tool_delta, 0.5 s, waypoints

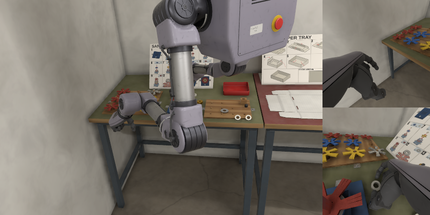R 20 708 1405, -29 91 -28, -62 4 78, 20, tips 15 22 108, 23 71 110, 5 43 74, -11 40 66, -27 38 59. L -222 623 992, 17 94 29, 91 -4 -42, 37, tips 15 -11 124, 24 -82 125, 5 -44 74, -11 -40 66, -27 -37 59. Base. Camera 1494, -5 47 88, 100 10 0

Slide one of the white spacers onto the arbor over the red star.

R496501507500500500497t500503500i500496500m500500499r500500500l500500500 L500500500500500500501t500500500i500500500m500500500r500500500l499500499 B500500500
